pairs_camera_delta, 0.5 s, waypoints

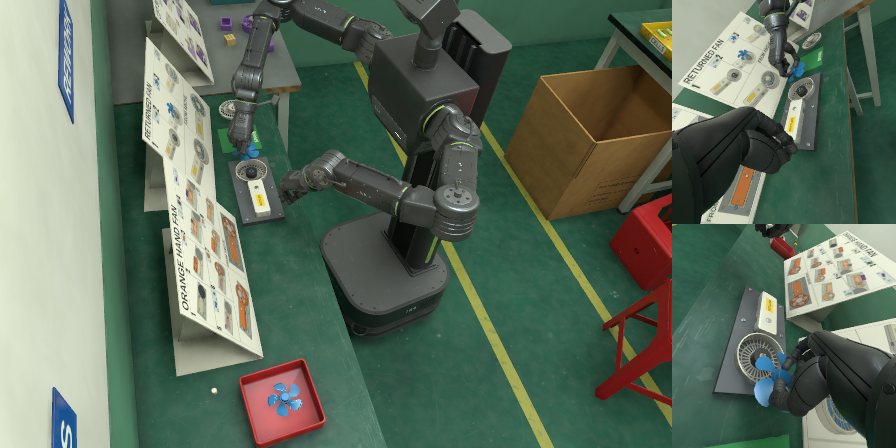R -260 -211 1565, -10 62 78, -18 76 -62, 7, tips 15 25 90, 15 51 92, 5 37 55, -8 34 50, -18 34 45. L -104 -67 1391, -9 63 77, 83 48 -29, 0, tips 12 -41 100, 21 -39 103, 3 -42 105, -10 -42 102, -24 -44 92. Base. Camera 1169, 9 -63 -77

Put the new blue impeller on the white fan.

R: position x=+15 y=+44 z=-11 rotation rx=-0.5 ry=-1.2 rz=-1.3 grip=-7 thumb thumb_x=+0 thumb_y=+6 thumb_z=-2 index index_x=+1 index_y=-7 index_z=-4 middle middle_x=+0 middle_y=+0 middle_z=-2 ring ring_x=+0 ring_y=+1 ring_z=-2 little little_x=+0 little_y=+1 little_z=-1 | L: position x=+0 y=+0 z=+0 thumb thumb_x=-4 thumb_y=+6 thumb_z=+2 index index_x=+1 index_y=+0 index_z=+0 middle middle_x=+0 middle_y=+1 middle_z=-1 ring ring_x=+0 ring_y=-1 ring_z=+0 little little_x=+0 little_y=+0 little_z=+0 | base forward=+0 left=+0 turn_left=+0.0
